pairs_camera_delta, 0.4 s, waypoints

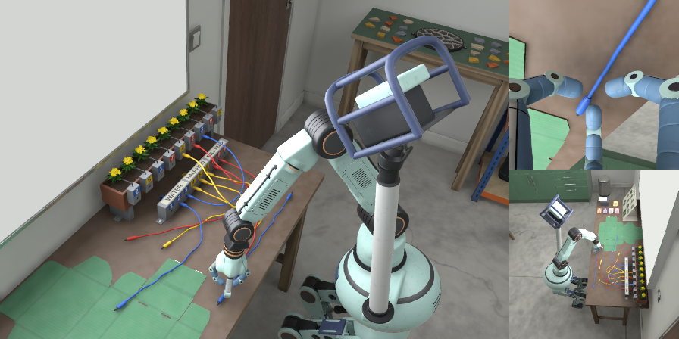R -83 358 1430, -15 82 56, 85 40 -35, 27, tips 0 -22 133, 19 11 133, -19 10 132. Base. Camera 1228, 8 -75 -65

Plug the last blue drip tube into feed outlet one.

position x=-1 y=+15 z=-10 rotation rx=+0.1 ry=-0.7 rz=-0.7 grip=+1 thumb thumb_x=+0 thumb_y=+0 thumb_z=+0 index index_x=+0 index_y=+0 index_z=+0 middle middle_x=+0 middle_y=+0 middle_z=+0 | base forward=+0 left=+0 turn_left=+0.0
